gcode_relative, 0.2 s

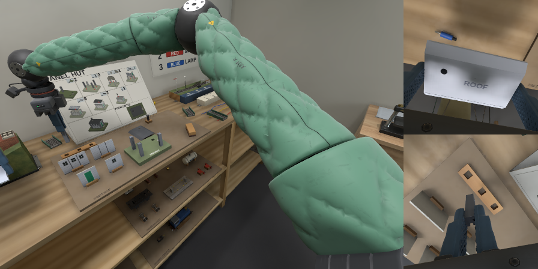R 853 131 141, 0 0 -100, 99 -15 0, 11. L 628 274 160, -16 -5 -98, 31 -95 0, 105. Camera 140 -38 481, 72 -41 -56, -49 -87 1

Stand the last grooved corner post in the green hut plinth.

T1 G91 G1 X-8.6 Y-39.0 Z6.1 A0.2 B0.3 C-20.0 S0.3
T2 G91 G1 X0.1 Y-0.1 Z0.0 A0.0 B0.0 C0.0 S95.3
